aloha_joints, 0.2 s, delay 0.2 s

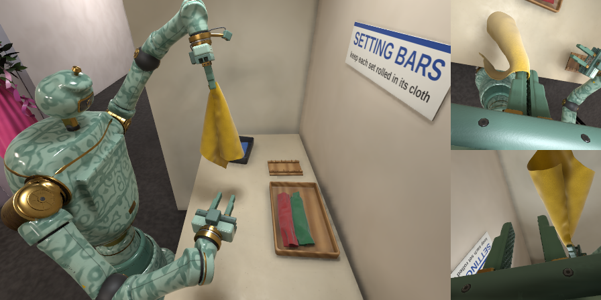R joints 43 20 -2 91 128 -88 -27, 565 -146 287, 27 96 3, -96 27 0, 31. L joints 152 11 -121 48 -77 122 -6, 522 113 545, 20 -21 -96, 2 -98 22, 2. Torso joints 327. Base. Camera 616 -607 786, -8 82 -57, 100 5 -5
[2.657, 0.194, -2.112, 0.831, -1.347, 2.123, -0.100, 0.02, 0.748, 0.356, -0.041, 1.592, 2.241, -1.532, -0.476, 0.28, 0.327, 0.000, 0.000, 0.000]

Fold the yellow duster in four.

[2.645, 0.169, -2.123, 0.787, -1.373, 2.196, -0.395, 0.00, 0.748, 0.356, -0.041, 1.592, 2.241, -1.532, -0.476, 0.28, 0.327, 0.000, 0.000, 0.000]
